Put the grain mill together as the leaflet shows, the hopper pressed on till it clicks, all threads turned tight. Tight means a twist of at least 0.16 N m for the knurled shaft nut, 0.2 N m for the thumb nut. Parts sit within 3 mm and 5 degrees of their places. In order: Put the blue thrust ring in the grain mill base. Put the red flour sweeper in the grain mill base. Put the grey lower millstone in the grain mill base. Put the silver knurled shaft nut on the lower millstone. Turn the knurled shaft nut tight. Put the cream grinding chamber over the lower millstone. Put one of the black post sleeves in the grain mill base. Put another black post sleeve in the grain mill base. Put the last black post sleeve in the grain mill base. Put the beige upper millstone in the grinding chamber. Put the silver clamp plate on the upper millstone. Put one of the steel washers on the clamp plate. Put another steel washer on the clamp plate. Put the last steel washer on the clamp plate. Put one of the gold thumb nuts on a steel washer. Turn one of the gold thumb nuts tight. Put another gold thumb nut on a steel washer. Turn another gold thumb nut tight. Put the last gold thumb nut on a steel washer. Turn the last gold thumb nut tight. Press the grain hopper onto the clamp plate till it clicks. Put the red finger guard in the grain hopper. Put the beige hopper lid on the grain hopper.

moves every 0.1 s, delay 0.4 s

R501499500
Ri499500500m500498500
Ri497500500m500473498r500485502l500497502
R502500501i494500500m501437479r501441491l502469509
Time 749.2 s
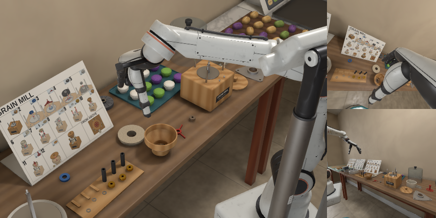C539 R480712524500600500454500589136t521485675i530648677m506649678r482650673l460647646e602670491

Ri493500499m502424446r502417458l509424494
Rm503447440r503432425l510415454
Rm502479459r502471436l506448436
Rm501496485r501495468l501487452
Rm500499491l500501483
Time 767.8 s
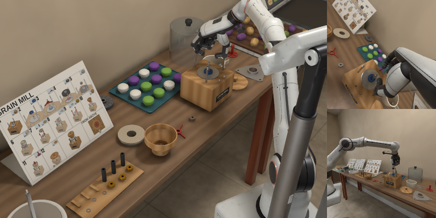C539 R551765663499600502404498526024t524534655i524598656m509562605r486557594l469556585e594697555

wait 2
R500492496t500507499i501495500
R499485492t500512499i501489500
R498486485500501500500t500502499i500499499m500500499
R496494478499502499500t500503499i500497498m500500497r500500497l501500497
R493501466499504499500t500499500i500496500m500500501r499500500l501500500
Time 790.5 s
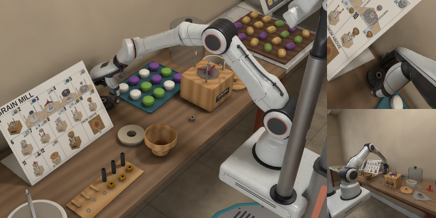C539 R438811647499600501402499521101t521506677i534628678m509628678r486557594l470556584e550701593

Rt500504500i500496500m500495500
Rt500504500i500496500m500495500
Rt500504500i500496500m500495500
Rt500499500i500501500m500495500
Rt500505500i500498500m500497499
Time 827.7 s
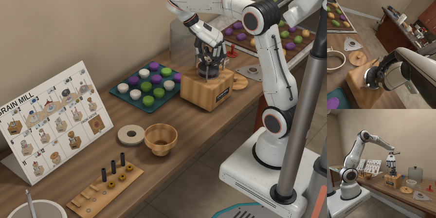C539 R551770662500600500598500479026t521542677i534590678m509590678r486557593l469556584e580680587

hold
R500499500500498500500
R500499499500486500500
R501499499500473500500
R502498498500460500500
R502498498501451500500
R501498498501447501500
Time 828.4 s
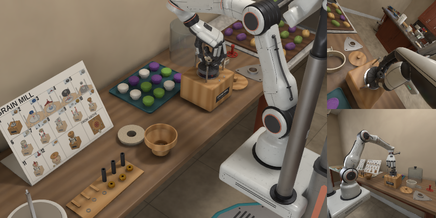C539 R551770663500600499599500483026t521542677i534590678m509590678r486557593l470555585e581679585

R501498498501447501500
R501498498501447501500
R501499498501449501500t500502500i500496500m500497500
R501499499502457501500t500505500i500494500m500495500
R501498499502467502500t500505500i500493500m500494500
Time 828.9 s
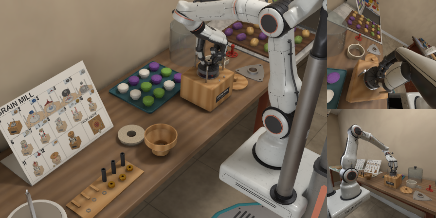C539 R551770662501600498579501562026t521542677i534590678m509590678r486557593l470555585e597671566

R501498499501490502500t500505500i500499499m500499500
R501498499501514501500t500506498i499494498m500496498l500500499
R500499500501534500500t501513495i498490496m499492496r499500496l500500496
R499499500500546500500t502520493i497486496m499489495l501500496
R499499501500551499500r500500496l501501496
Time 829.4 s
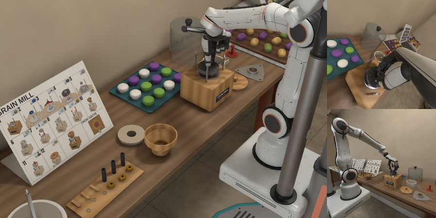C539 R551770662501600499514501599020t522546677i534586679m509587679r486557593l470555585e610670552

R500499501499553499500r500500496l501501496
R500499501499554499500r500501496
R500499501499553499500r500501496l501501497
R500499501498549499500t503520494r500501496l500501497
R501499501498542500500t503517495i498490496m500493497
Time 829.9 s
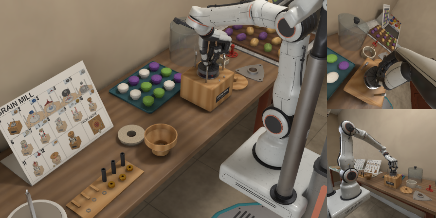C539 R551770662500600500577500564016t521547676i534585679m509584677r486557589l470556580e594672568

R501499501499525500500t501507498i499496499m500497499r499500500l500499500
Rt500499500i500501500m500501500r500500503l500499502
R501499500499490500500i500501500
R501499500500475500500t501498500i500502500m500501500r500500501l501500501
R501498499500462500500t501498500i500502500m500502500
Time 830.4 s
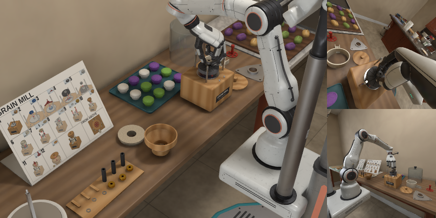C539 R551770662500600500599500488016t520547676i534585679m509584677r486557583l470557575e582678585

R501498498500453501500t500497500i500503500m500502500
R501499498501448501500
R501499498501446501500t499500500
R501498498501447501500t500501500i500502500m500501500r500500503l500500502
R502498498501449501500t501501500i499497499m500499500r500500508l500499507
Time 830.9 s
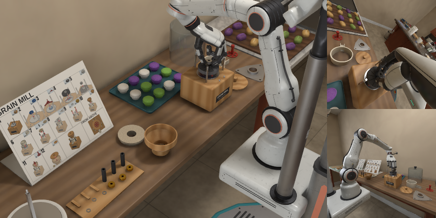C539 R551770662501600499599499513022t521544676i534588679m508587678r486557586l470557577e585676580

R502498498502456502500t501505500i499493499m500495500
R501498499502464502500
R501498499501485501500i500501500m500499500
R501499499501510501500t500504499i499497499m500498499
R500500500501531501500t501511497i499492498m500494497r500501496l501501497
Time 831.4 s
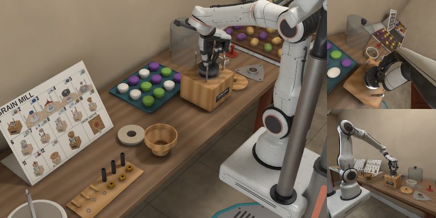C539 R551770662502600498536501593024t521543676i534589678m508588678r486557591l470556582e608670555

R499500501500544500500t502518494i498487496m500490495r500500496l501501496
R499500501499551499500t503519494r500500496
R499499501499554499500t503520494i498488496m500490496r500500496l501501497
R500499501499555499500r500500496l501501497
R500499501499555499500r500501496l500501497
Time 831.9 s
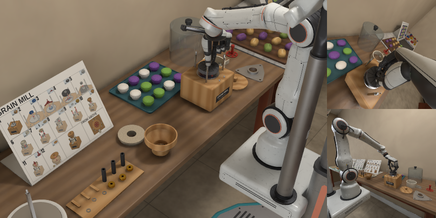C539 R551770662500600500542500591018t521547676i534587678m509585678r486558591l470556582e604670559

R500499502499551499500r499501496l500500497
R500499502498543499500m499492497l500500498
R501499501498529500500t502509498i499495499m500496499r500500499
Rt500499500i500501500m500499500r501500502l501500502
R501499500500493500500m500500499
